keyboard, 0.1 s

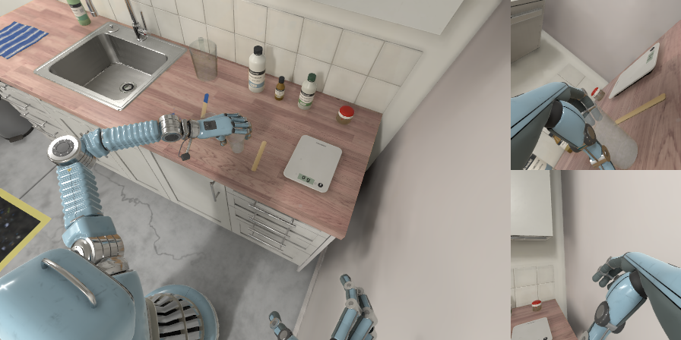R 107 460 26, -3 67 74, 87 -35 35, 108, tips 16 23 126, 25 155 127, 7 155 127, -11 156 122, -28 156 103. L -48 742 588, 27 93 27, -93 32 -18, 79, tips 16 -34 126, 25 -128 127, 6 -130 127, -11 -129 122, -27 -130 106. Camera 806, 3 85 52, 100 -3 0

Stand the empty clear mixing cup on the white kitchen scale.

L> x4 index 0 2 0 middle 0 2 0 ring 0 2 0 little 0 2 0
